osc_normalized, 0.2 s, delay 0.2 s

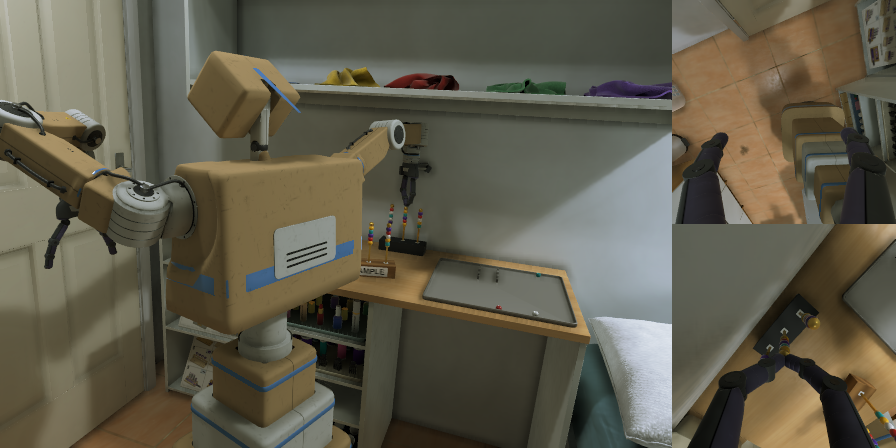R 93 -801 188, 0 0 -100, -83 56 -1, 0, tips 0 -6 146, 0 7 146. L 409 217 136, 0 0 -100, 0 -100 0, 126, tips 0 75 146, 0 -74 147. Base. Camera -703 688 521, 58 -77 -25, -79 -61 5

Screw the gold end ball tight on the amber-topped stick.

[-0.001, 0.000, -0.027, 0.000, 0.000, 0.000, 1.00, 0.000, 0.000, 0.000, 0.000, 0.000, 0.000, 0.000, 0.000, 0.000, 0.000, 0.000, 0.000, -1.00, 0.000, 0.000, 0.000, 0.000, 0.000, 0.000, 0.000, 0.000, 0.000]
